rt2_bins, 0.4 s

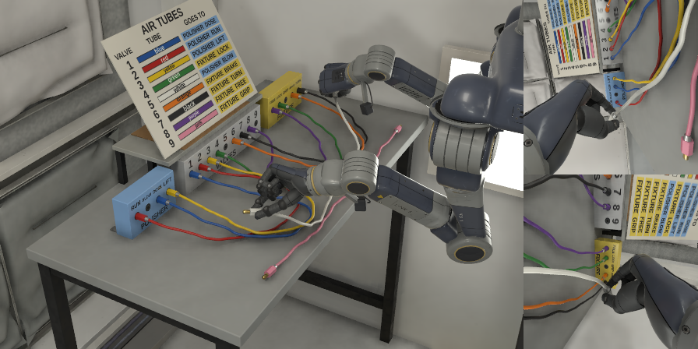R 540 -263 132, 25 -71 -66, 93 37 -5, 1, tips 15 36 124, 16 59 126, 7 45 63, -10 43 56, -22 42 51. L 454 287 115, 55 58 -59, -77 63 -10, 2, tips 13 -35 125, 16 -58 126, 6 -45 62, -11 -43 56, -22 -42 51. Base. Camera -170 1330 933, 44 -74 -52, -87 -50 -1

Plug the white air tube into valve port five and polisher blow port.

0 119 146 128 128 128 128 255 128 128 128 128 128 128 128 128 128 128 128 128 128 128 128 91 139 113 132 143 97 255 129 119 122 130 137 122 128 128 128 128 128 128 128 128 128 128 128 128
